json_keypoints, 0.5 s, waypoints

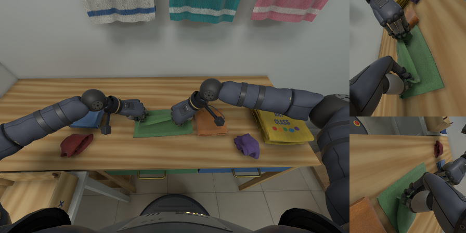R 474 -29 825, 35 0 -94, -42 90 -15, 0, tips 15 41 124, 23 54 126, 1 50 126, -13 49 122, -28 49 110. L 488 160 818, 20 1 -98, -27 96 -4, 0, tips 13 -43 124, 22 -54 127, 4 -57 125, -13 -47 121, -27 -49 110. Base. Head 0 54. Camera 123 0 1355, 58 0 -81, 0 -100 0
{"right": {"points": [432.1, -29.3, 937.6, 477.8, -38.3, 826.6, 469.5, -20.4, 823.5], "thumb": [15.1, 40.9, 124.1], "index": [22.6, 53.6, 126.5], "middle": [1.5, 49.8, 126.4], "ring": [-13.0, 48.7, 121.8], "little": [-27.5, 49.1, 109.6]}, "left": {"points": [464.5, 158.3, 935.3, 485.8, 169.4, 817.2, 491.1, 150.1, 818.1], "thumb": [12.8, -43.0, 124.2], "index": [22.0, -54.5, 126.9], "middle": [4.3, -56.8, 124.9], "ring": [-12.8, -47.1, 121.3], "little": [-27.2, -48.9, 109.5]}, "base": [0.0, 0.0, 0.000], "head": [0.001, 0.949]}

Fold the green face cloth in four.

{"right": {"points": [430.7, -29.6, 935.9, 476.6, -38.9, 825.0, 468.3, -21.0, 821.8], "thumb": [18.5, 70.7, 109.2], "index": [19.7, 35.1, 118.1], "middle": [4.7, 39.5, 121.2], "ring": [-11.4, 43.7, 119.8], "little": [-27.5, 49.2, 109.6]}, "left": {"points": [463.3, 159.3, 933.5, 484.7, 170.5, 815.5, 490.0, 151.2, 816.3], "thumb": [18.5, -72.3, 109.6], "index": [18.8, -32.1, 117.2], "middle": [4.5, -49.8, 122.0], "ring": [-12.8, -47.0, 121.3]}}
